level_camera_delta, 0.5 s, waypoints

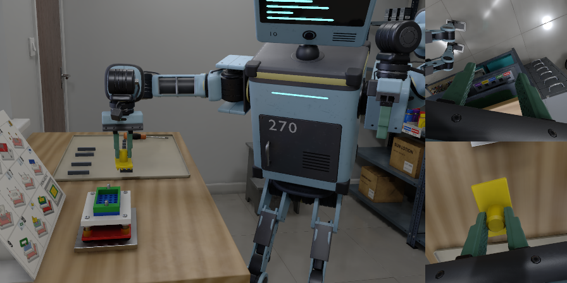R -242 347 1094, 1 100 0, -96 1 -27, 23. L 401 196 883, 0 100 -1, -42 -1 -91, 56. Base. Camera 491, 1 26 96, 100 -5 0

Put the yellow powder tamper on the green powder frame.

R509483311500509501490 L500500500500500500500 B500500500
